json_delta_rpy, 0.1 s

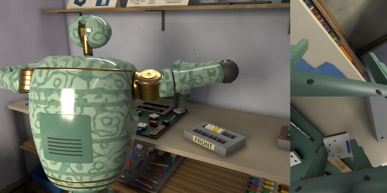R 441 -339 115, 1 1 -100, -75 -66 -1, 43. L 438 351 125, -1 0 -100, -37 93 0, 110. Base. Camera -815 -396 595, 93 18 -31, 18 -98 -2

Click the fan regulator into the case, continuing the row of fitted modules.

{"right": {"position": {"x": -13.1, "y": -26.4, "z": 0.5}, "rotation": {"roll": 0.0, "pitch": 0.0, "yaw": -10.2}, "grip": 0.31}}
